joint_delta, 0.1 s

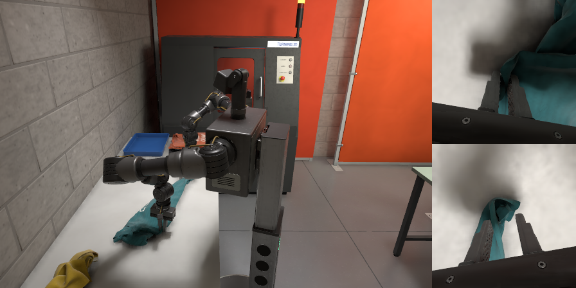R joints 96 53 -124 114 -62 -8 40, 432 -374 93, 0 0 -100, -95 -31 0, 34. L joints 81 13 -124 118 -63 -29 107, 369 134 14, 9 1 -100, 99 9 9, 12. Torso joints 797. Base. Camera -222 1132 934, 29 -88 -39, -95 -31 1

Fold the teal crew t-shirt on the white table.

R500500500499500501500500 L498500500497501500497495 B500500500
